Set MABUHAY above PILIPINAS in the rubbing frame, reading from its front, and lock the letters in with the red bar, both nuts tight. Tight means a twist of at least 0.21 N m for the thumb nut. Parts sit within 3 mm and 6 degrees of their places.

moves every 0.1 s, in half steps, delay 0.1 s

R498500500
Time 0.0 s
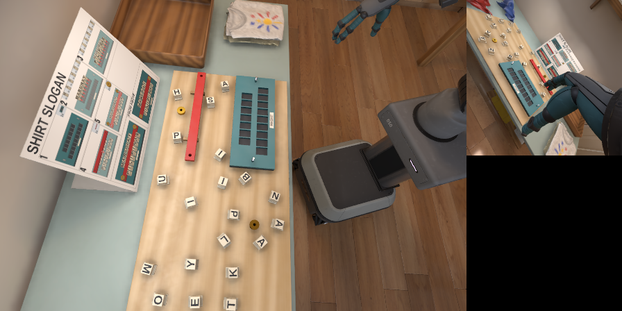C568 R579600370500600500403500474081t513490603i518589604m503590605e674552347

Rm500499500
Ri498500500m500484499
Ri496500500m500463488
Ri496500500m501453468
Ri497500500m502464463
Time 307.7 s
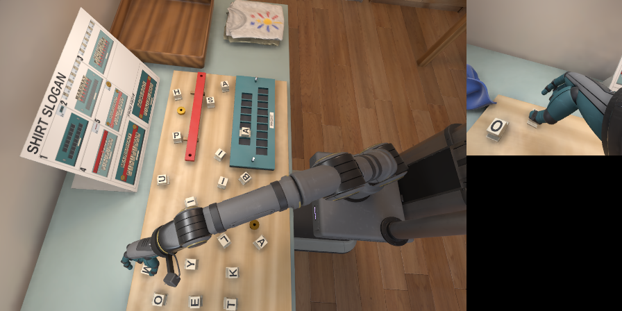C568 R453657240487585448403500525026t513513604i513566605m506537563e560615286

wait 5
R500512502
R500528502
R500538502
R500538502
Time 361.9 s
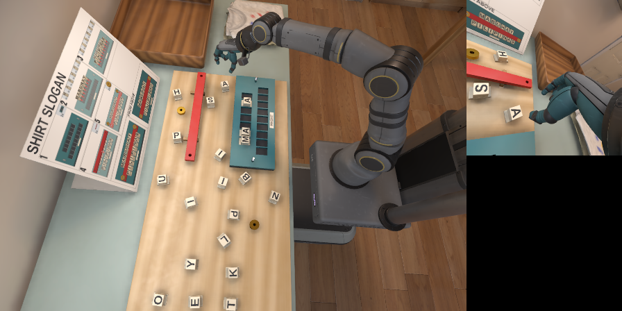C568 R497657389491599492428500570026t513513604i513566606m505537562e582594331

R350528448493564509500
R351530460495556509500
R374532467499542508500
R403532476499530506500
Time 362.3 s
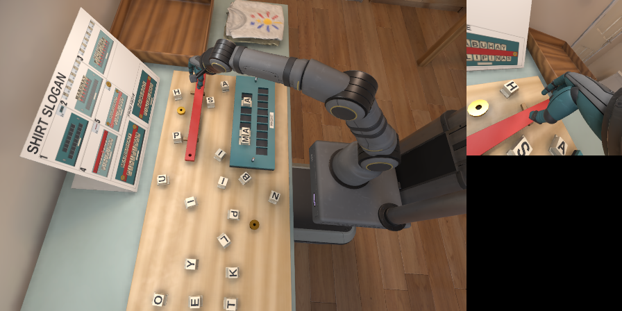C568 R474661380484598491456501590026t513513604i513566606m505537562e566605327

R444522486500518504500
hold
hold
hold
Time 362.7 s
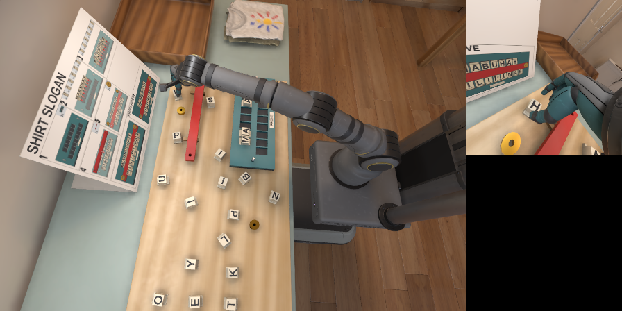C568 R461666376481598494469500595026t513513604i513566606m505537562e555620327

hold
R500500500
R500510502t500505500i500494500
R502526502498498500500
R502536504t500505500i500494500
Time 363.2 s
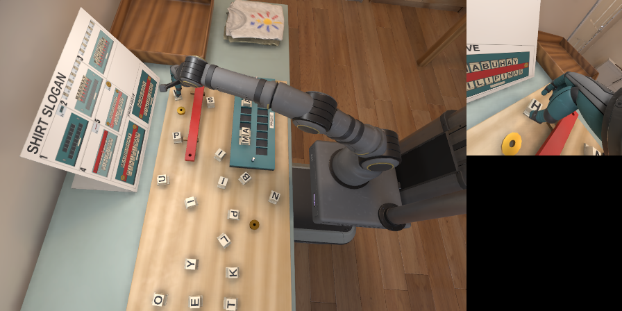C568 R462667376480598494469500595022t513515605i513562606m505537562e555620327

R502532502t500504500i500493500
R500520500t500504500i500493500
R500510500t500504500i500493499
Rt500504500i500493499
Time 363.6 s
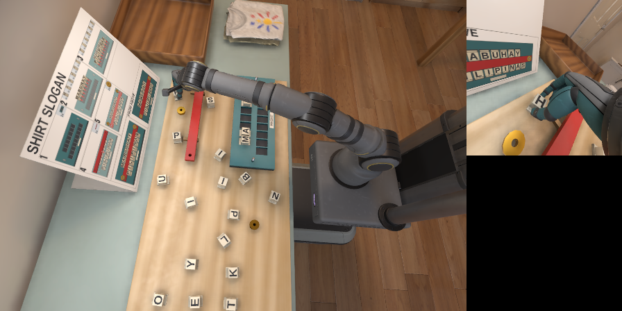C568 R462672376480598493468501595014t513520605i513555606m505537562e555620327

Rt500500499i500496500
Rt500504499i500495499
Rt500507499i501493498m500500497
R500496500t500508499
R500490500t500509498i501493498
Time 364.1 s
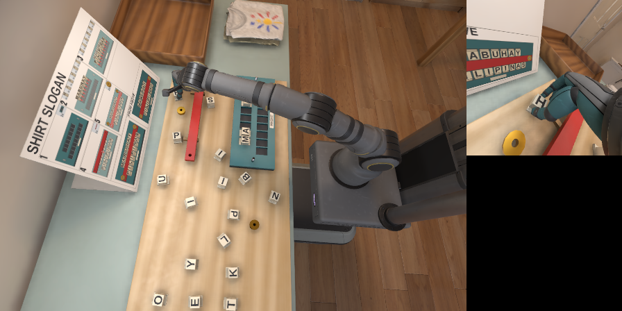C568 R462672376480598493468501595012t513520605i513552605m505537560e555620327

R500478500m500500497
R500460502t501508498
R502448502m500500497
R502440502
